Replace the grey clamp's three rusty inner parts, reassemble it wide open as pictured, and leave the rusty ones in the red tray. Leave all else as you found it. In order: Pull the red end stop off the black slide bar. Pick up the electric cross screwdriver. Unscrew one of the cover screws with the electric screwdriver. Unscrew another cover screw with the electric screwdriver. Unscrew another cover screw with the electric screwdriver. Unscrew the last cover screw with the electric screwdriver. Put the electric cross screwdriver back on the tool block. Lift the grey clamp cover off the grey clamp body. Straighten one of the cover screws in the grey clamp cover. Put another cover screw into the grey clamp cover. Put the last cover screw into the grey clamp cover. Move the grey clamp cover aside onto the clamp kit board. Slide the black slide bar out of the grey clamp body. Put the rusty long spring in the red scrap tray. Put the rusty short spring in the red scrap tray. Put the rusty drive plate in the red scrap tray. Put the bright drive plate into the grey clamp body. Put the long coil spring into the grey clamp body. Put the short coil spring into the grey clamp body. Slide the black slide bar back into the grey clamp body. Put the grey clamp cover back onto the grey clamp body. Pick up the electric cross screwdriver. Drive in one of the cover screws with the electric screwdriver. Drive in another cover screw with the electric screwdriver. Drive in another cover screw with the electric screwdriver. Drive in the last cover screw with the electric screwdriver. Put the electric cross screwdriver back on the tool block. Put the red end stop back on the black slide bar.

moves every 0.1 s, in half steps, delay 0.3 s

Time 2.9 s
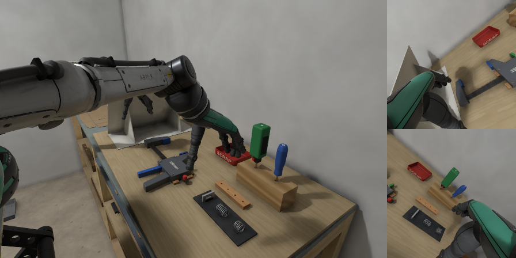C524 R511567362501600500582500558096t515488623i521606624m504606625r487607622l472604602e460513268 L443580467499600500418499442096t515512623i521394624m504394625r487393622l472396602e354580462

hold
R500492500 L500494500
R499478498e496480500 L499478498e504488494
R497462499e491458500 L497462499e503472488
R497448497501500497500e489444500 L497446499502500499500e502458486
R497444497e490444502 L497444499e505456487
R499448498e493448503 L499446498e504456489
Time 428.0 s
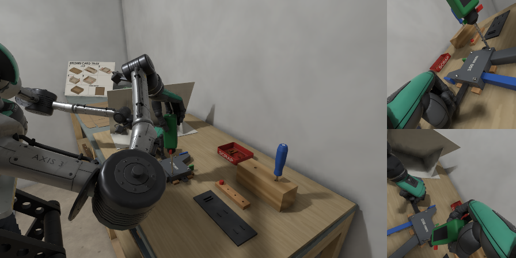C524 R481571417509600499546497589034t499520622i522566625m506574625r487572621l473566609e477557319 L467619454527596497404527509000t521456580i517449625m507457574r490460566l477462559e348568467

Rt527536489
Rt527538488i498489497
Rt526538487
Ri498487496
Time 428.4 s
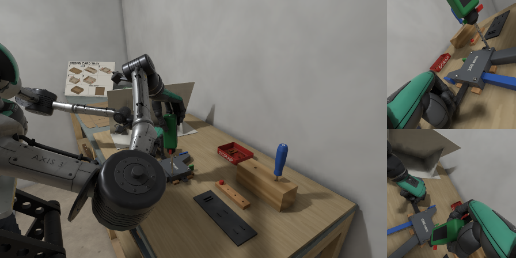C524 R481571417509600499546497589035t503520623i522567625m506574625r487570621l473566609e477557319 L467619454527596497404527509000t521456580i517449625m507457574r490460566l477462559e348568467

hold
Rt524540486i498486496
R504504498498498501500t524540485i498485496
R504498498498486501500m499484496
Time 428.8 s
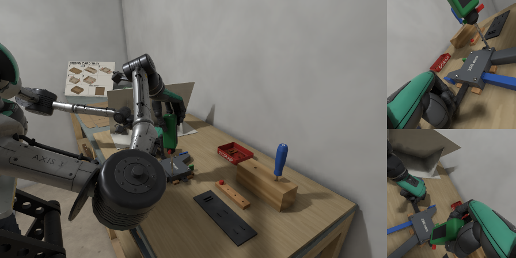C524 R481571417509600498545497589036t506520624i522568625m505574625r487569620l473566609e477556319 L467619454527596497404527509000t521456580i517449625m507457574r490460566l477462559e348568467

R503496497500478500500
R503496497500476500500i498484495
R501496497500474500500t519538485i498483494
R499496498500472500500t517537486i498481494r501496499
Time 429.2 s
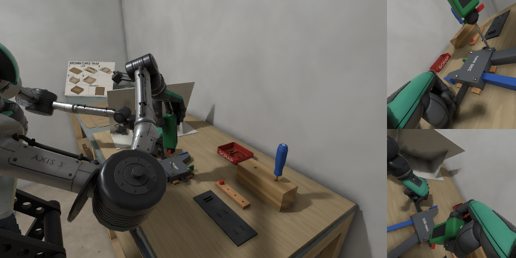C524 R481571416509600498537498593036t510520624i522569626m505574625r487568620l473566609e477556318 L467619454527596497404527509000t521456580i517450625m507457574r490460566l477462559e348568467

R499494498500478500500
R499492498500486500500t512538486i498478494m499485495r501497499 Li499495501
R500490500502490499500
R500488500502492499500t508537486i499477493r501498500
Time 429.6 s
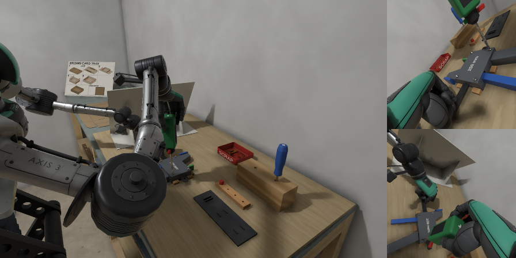C524 R481571416509600500515499599036t519521624i521572626m504573626r487565620l473566609e477556315 L467619454527596497404527509000t521456580i517450625m507457574r490460566l477462559e348568467

R500486500500492500500t507535487m500486495
R500486500500492500500t505534487i499477493 Li499494501
R498488501502490499500t504533488r501498499
R499488498502490499500t502532489i499478494m500488496r501498499
